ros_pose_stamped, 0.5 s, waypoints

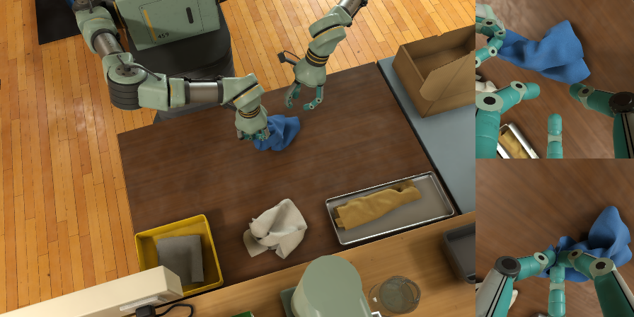R 460 142 900, 2 6 -100, -21 98 6, 2, tips 0 -7 145, 6 7 146, -6 7 146. L 415 290 947, 18 -33 -93, -96 17 -24, 41, tips 0 28 147, 25 -14 147, -25 -14 147. Base. Camera 1003 17 1953, -42 5 -91, 27 96 -7
right_pose: {position: {x: 0.4604, y: 0.1416, z: 0.8999}, orientation: {x: -0.107, y: 0.994, z: 0.029, w: 0.011}}
right_gripper: {position: 0.0016}
right_thumb: {thumb_x: 0.0000, thumb_y: -0.0073, thumb_z: 0.1454}
right_index: {index_x: 0.0063, index_y: 0.0070, index_z: 0.1455}
right_middle: {middle_x: -0.0064, middle_y: 0.0073, middle_z: 0.1456}
left_pose: {position: {x: 0.4146, y: 0.2896, z: 0.9475}, orientation: {x: 0.617, y: -0.763, z: 0.187, w: 0.036}}
left_gripper: {position: 0.0406}
left_thumb: {thumb_x: 0.0000, thumb_y: 0.0280, thumb_z: 0.1467}
left_index: {index_x: 0.0246, index_y: -0.0143, index_z: 0.1469}
left_middle: {middle_x: -0.0247, middle_y: -0.0142, middle_z: 0.1469}
base: {forward: 0.0000, left: 0.0000, turn_left: 0.000}

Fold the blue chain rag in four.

right_pose: {position: {x: 0.4646, y: 0.1286, z: 0.9398}, orientation: {x: -0.011, y: 0.999, z: 0.047, w: 0.021}}
right_gripper: {position: 0.0000}
right_thumb: {thumb_x: 0.0000, thumb_y: 0.0044, thumb_z: 0.1387}
right_index: {index_x: 0.0024, index_y: 0.0012, index_z: 0.1426}
right_middle: {middle_x: -0.0026, middle_y: 0.0016, middle_z: 0.1426}
left_pose: {position: {x: 0.4170, y: 0.2948, z: 0.9585}, orientation: {x: 0.449, y: -0.867, z: 0.218, w: 0.020}}
left_gripper: {position: 0.0402}
left_thumb: {thumb_x: 0.0000, thumb_y: 0.0287, thumb_z: 0.1465}
left_index: {index_x: 0.0248, index_y: -0.0142, index_z: 0.1465}
left_middle: {middle_x: -0.0249, middle_y: -0.0140, middle_z: 0.1467}
base: {forward: 0.0000, left: -0.0001, turn_left: 0.000}
